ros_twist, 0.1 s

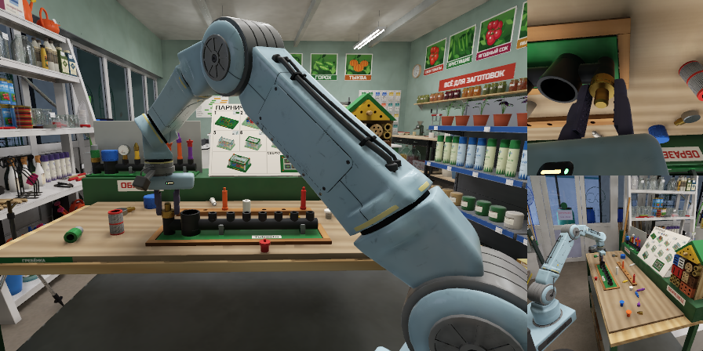R 665 21 84, 0 1 -100, 60 80 1, 29. Base. Camera 42 324 288, 67 -72 -18, -73 -69 0

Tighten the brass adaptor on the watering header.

twist: {linear: {x: 0.009, y: -0.007, z: 0.000}, angular: {x: 0.01, y: 0.01, z: -0.73}}
gripper: {position: 0.018}
cmd_vel: {linear: {x: 0.000, y: 0.000}, angular: {z: 0.00}}
